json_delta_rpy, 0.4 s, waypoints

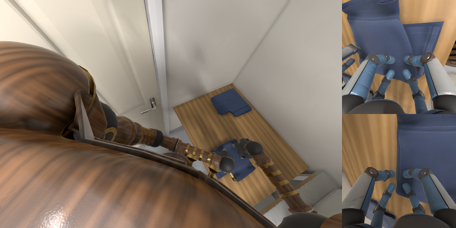R 481 -391 55, 30 -20 -93, -8 97 -24, 39, tips 0 -30 179, 29 0 179, 0 29 179, -29 0 179. L 333 -274 55, 30 -20 -93, -95 -15 -28, 45, tips 0 32 178, 29 0 179, 0 -32 179, -29 0 179. Base. Camera 89 24 972, 40 21 -90, 46 -89 0

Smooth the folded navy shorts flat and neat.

{"right": {"position": {"x": -4.4, "y": -1.9, "z": -13.5}, "rotation": {"roll": 0.0, "pitch": 0.1, "yaw": 0.0}, "grip": 0.13, "thumb": {"thumb_x": 0.0, "thumb_y": 7.7, "thumb_z": -0.1}, "index": {"index_x": -8.1, "index_y": 0.0, "index_z": 0.0}, "middle": {"middle_x": 0.0, "middle_y": -7.5, "middle_z": 0.0}, "ring": {"ring_x": 7.6, "ring_y": 0.0, "ring_z": 0.0}}, "left": {"position": {"x": -3.9, "y": -1.7, "z": -13.1}, "rotation": {"roll": -0.1, "pitch": 0.1, "yaw": -0.1}, "grip": 0.15, "thumb": {"thumb_x": 0.0, "thumb_y": -9.0, "thumb_z": 0.9}, "index": {"index_x": -8.9, "index_y": 0.0, "index_z": 0.1}, "middle": {"middle_x": 0.0, "middle_y": 8.0, "middle_z": 0.4}, "ring": {"ring_x": 9.1, "ring_y": 0.0, "ring_z": 0.1}}}
